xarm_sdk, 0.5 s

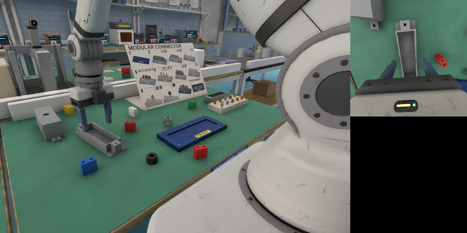R 581 97 64, 0 0 -100, 18 -98 0, 69. Base. Camera 26 275 346, 67 -61 -42, -66 -75 4
arm.set_servo_cartesian([581.1, 96.7, 64.5, 179.8, -0.1, 10.5])
arm.set_gripper_position(531)
base.move(0.0, 0.0, 0.0)

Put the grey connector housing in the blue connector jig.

arm.set_servo_cartesian([581.5, 97.7, 41.4, 179.8, 0.0, 10.5])
base.move(-0.1, 0.0, 0.0)
